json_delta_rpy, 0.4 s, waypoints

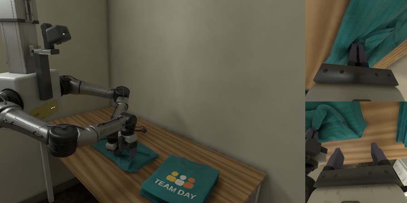R 557 5 122, 0 0 -100, 85 -53 0, 74. L 449 118 36, 5 34 -94, 17 93 34, 3. Base. Camera 890 -899 690, -21 93 -29, 97 23 3

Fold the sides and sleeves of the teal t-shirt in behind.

{"right": {"position": {"x": -0.1, "y": -0.5, "z": -0.1}, "rotation": {"roll": 0.1, "pitch": 0.0, "yaw": -0.8}}, "left": {"position": {"x": -3.9, "y": -0.9, "z": -6.0}, "rotation": {"roll": 0.0, "pitch": 0.0, "yaw": -0.2}, "grip": 0.17}}
